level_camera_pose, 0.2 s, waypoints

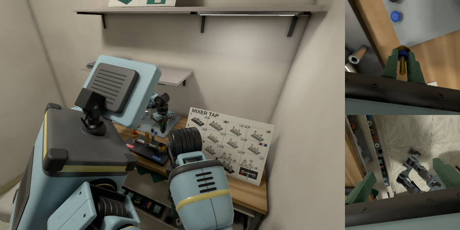R 33 470 313, 0 100 0, -30 0 -95, 110. L -53 612 865, 1 100 1, 85 -1 53, 17. Base. Camera 687, 1 51 86, 100 -1 0
R508617328500600500470500405110 L487653466501600501585499553017 B500500500

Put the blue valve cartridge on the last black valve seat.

R508618328 L487643444500600500585500552011
